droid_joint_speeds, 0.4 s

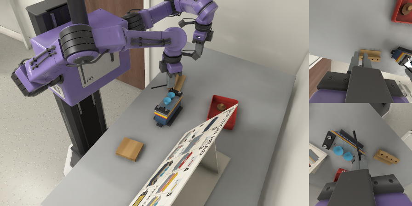R joints 134 -13 68 83 117 84 -6, 362 158 121, 0 0 -100, -86 51 0, 4. L joints 116 95 88 128 -20 -143 109, 344 379 147, 0 0 -100, 30 -95 0, 15. Torso joints 637. Base. Camera 819 -470 808, -45 53 -72, 75 66 1

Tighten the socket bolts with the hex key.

[0.00, -0.01, -0.01, 0.00, 0.01, -0.02, 0.10, 1.00, 0.00, 0.00, 0.00, 0.00, 0.00, 0.00, 0.00, 0.84, 0.000, 0.000, 0.000, 0.000]
